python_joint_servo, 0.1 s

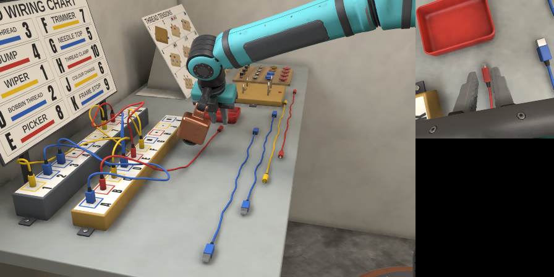R joints 6 2 110 -32 69 -84, 649 -175 39, -1 -50 -87, -100 1 1, 22. Base. Camera 359 843 455, 28 -87 -41, -95 -31 0
arm.servo_j([0.107, 0.032, 1.912, -0.560, 1.205, -1.462])
arm.gripper.move(0.022)
base.move(0.000, 0.000, 0.000)

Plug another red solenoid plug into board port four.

arm.servo_j([0.110, 0.041, 1.938, -0.567, 1.172, -1.444])
